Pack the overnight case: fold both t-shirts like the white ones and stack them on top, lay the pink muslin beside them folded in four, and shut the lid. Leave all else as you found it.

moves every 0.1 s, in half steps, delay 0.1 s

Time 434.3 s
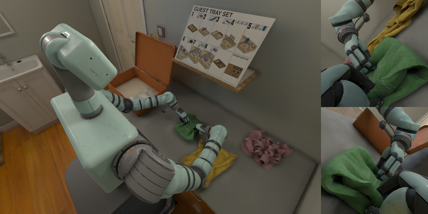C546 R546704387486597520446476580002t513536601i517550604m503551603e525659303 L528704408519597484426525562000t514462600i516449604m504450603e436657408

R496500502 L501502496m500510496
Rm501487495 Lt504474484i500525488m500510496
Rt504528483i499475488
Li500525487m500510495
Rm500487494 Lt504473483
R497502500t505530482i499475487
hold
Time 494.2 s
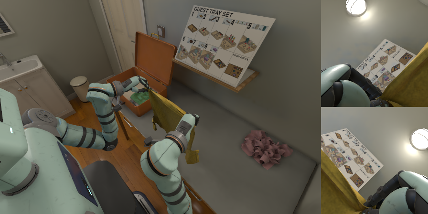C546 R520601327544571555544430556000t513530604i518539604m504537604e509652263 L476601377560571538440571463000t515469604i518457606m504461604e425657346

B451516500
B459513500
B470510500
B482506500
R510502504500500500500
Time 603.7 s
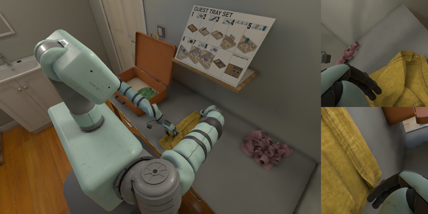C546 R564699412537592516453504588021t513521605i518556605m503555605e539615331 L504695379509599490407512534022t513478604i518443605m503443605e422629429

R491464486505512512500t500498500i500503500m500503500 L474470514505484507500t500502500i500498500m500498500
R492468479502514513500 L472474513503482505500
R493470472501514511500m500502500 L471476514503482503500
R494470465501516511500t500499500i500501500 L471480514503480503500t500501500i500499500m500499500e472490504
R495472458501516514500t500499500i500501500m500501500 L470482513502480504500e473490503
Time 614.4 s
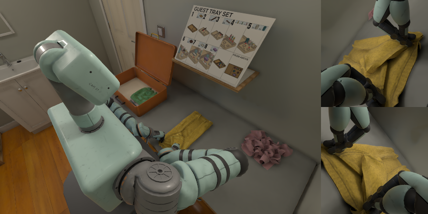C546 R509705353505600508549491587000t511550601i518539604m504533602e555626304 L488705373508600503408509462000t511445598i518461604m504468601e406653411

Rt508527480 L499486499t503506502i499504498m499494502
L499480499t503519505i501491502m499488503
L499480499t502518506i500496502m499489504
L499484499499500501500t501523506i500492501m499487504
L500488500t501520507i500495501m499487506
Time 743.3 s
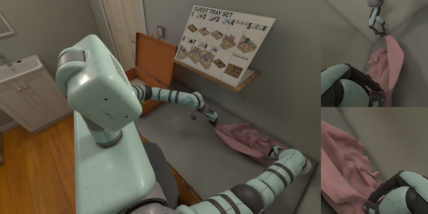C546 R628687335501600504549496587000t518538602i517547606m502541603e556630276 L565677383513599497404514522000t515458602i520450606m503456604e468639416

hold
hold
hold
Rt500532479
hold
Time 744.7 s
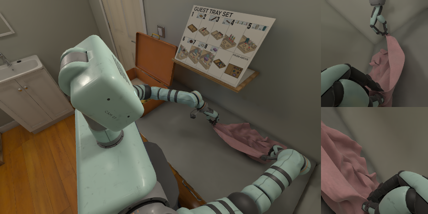C546 R625682333504600507551492586000t519538602i518547606m506542604e552641269 L564673384517599497404517522000t515459602i520450606m503456604e466638417

R461446474510510492500 L488458503498500490500
R463446475510510492500 L488456503498500490500
R464446477512510492500 L490456502498500490500
R464446477512508492500 L490456502498500490500
R466446478512508492500 L489454504498500490500
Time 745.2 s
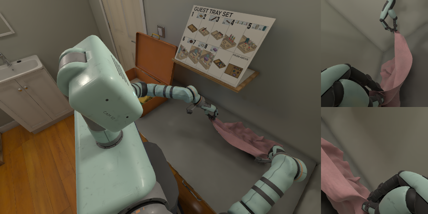C546 R615668327514598516557479579000t519538603i518547606m505541604e542653259 L561662385526596495406526522000t515459602i520450606m503456604e461636421

R468446479510510492500 L488454501498500490500
R467444481510510492500 L488452501498500490500
R469444482512508492500 L490452502498500490500
R469444482512508492500e490508478 L492452503496500489500
R471444482510510492500e496504474 L492452503496500489500
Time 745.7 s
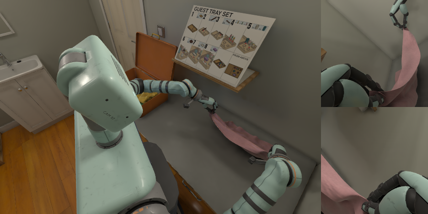C546 R608654323522594525561467572000t519538603i518547606m505541604e537658256 L559651386534594493409535521000t515459602i520450606m503456604e458633423

R472444483510508492500 L492450503498500490500
R472444483510508492500 L492450503499500488500
R472444485510508492500 L492448503497500488500
R473442488509508489500 L492448503497500488500
R473442488509508489500 L492446503498500486500
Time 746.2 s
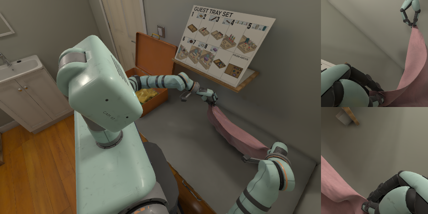C546 R601639319533589531564455563000t519538603i518546606m505541604e534659252 L558637387544589490413545520000t515459602i520450606m503456604e455629426

R473442486509508489500 L493446501496500485500
R475440487509508489500 L493446501496500485500
R474440488509506489500e510494502 L494444504498500486500
R476440489509508489500e519488491 L495442502498500486500
R478438490509508489500e518488499 L493442501498500486500
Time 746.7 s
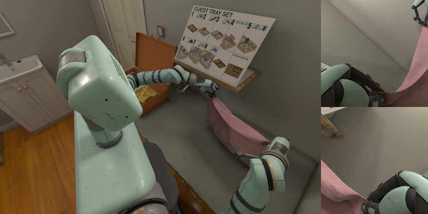C546 R594621316546581536562442552000t519538603i518546606m505540603e535659253 L557621388556582487420558518000t515459602i520450606m503456604e452624428

R478438490509506489500t500533478e513488515 L493440501498500486500
R478442490509506491500e512490521 L495442502495500487500
R481452494508506493500 L496454500496500489500
R489466495505506494500i497472484 L496468498499500493500
R495482498 L498480499500500496500
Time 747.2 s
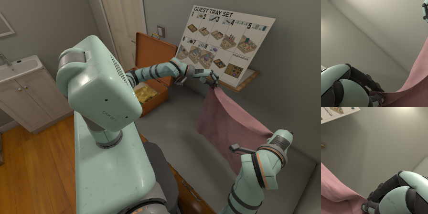C546 R589608315554575539560433544000t519538603i518546606m505540603e539656257 L556608389564575485427566517000t515459602i520450606m503456604e451621430

R497494497 L499492497
hold
hold
hold
hold
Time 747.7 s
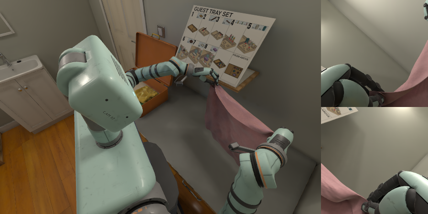C546 R589607315554574539560433544000t519537603i518546606m505540603e539656258 L556608389565574485427567517000t515459602i520450606m503456604e451621430

hold
hold
hold
hold
hold
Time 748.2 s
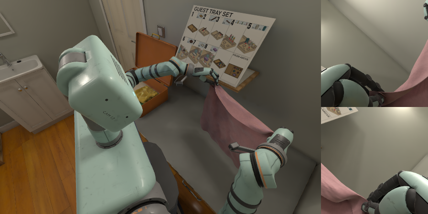C546 R589607315554574539560433544000t519537603i518546606m505540603e539656258 L556608389565575485427567517000t515459602i520450606m503456604e451621430

hold
hold
hold
hold
hold
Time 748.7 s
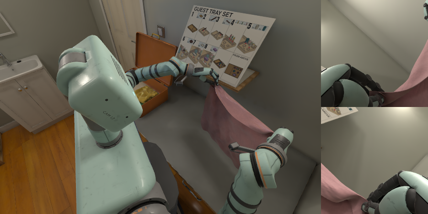C546 R589607315554574539560433544000t519537603i518546606m505540603e539656258 L556608389565575485427567517000t515459602i520450606m503456604e451621430

hold
hold
hold
hold
hold
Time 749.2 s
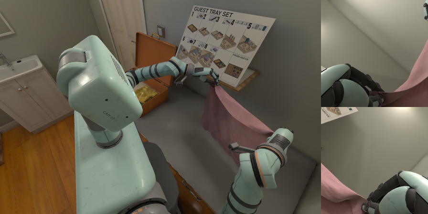C546 R589607315554574539560433544000t519537603i518546606m505540603e539656258 L556608389565575485427567517000t515459602i520450606m503456604e451621430

hold
hold
hold
hold
B499500501
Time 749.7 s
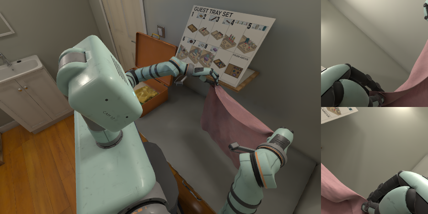C546 R589607315554574539560433544000t519537603i518546606m505540603e539656258 L556608389565575485427567517000t515459602i520450606m503456604e451621430

B493501504
B483502509
B472502514
B461503519
B453504524
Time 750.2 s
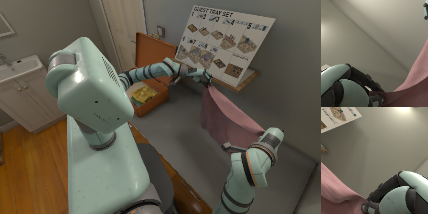C546 R581608316553575540559434546000t519537603i518546606m505540603e533656257 L546608389565575487427566514000t515459602i520450606m503456604e441621427

B446504527
B440504530
B436504533
B435505534
B435505533
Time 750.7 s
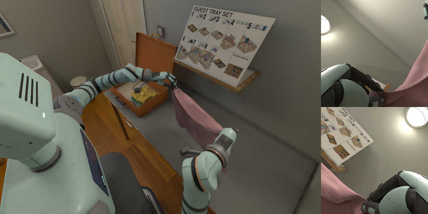C546 R544607317548574547552433553000t519537603i518546606m505540603e503656253 L499608385567574496426567505000t515459602i520450606m503456604e389621409

R499496497 B436504532
B440504531
B446504528
B453504524
B461503520
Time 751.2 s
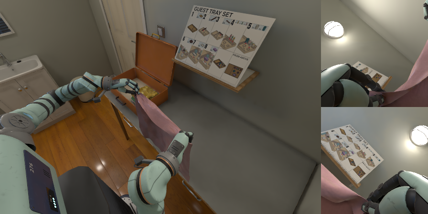C546 R514607315543574552547433558000t519537603i518546606m505540603e483656248 L463607378567574503426567497000t515459602i520450606m503456604e355621392

B471502515
B481501510
B492501504
hold
hold
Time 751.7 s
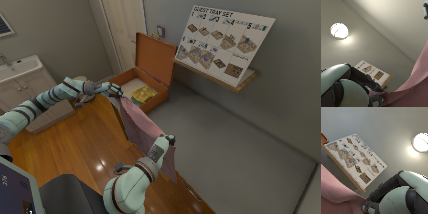C546 R503607313541574553544433560000t519537603i518546606m505540603e472656244 L449607374567574505426567494000t515459602i520450606m503456604e337621382

hold
hold
hold
hold
hold
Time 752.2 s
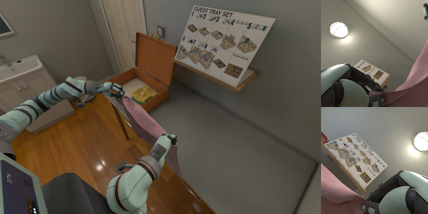C546 R503607313541574553544433560000t519537603i518546606m505540603e472656244 L449607374567574505426567494000t515459602i520450606m503456604e337621382

hold
hold
hold
hold
hold
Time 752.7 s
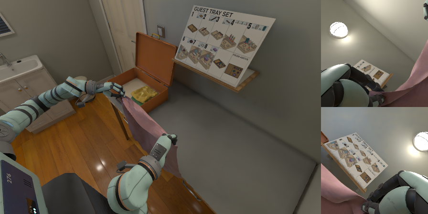C546 R504607313540574553544433560000t519537603i518546606m505540603e472656244 L450608374566575505426567494000t515459602i520450606m503456604e337621382

hold
hold
hold
hold
hold
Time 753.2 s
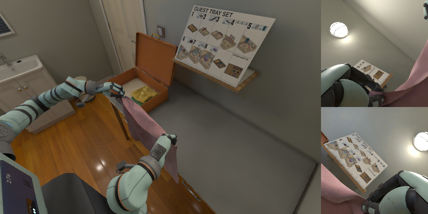C546 R504607313540574553544433560000t519537603i518546606m505540603e472656244 L450608374566575505426567494000t515459602i520450606m503456604e337621382

hold
hold
hold
hold
hold
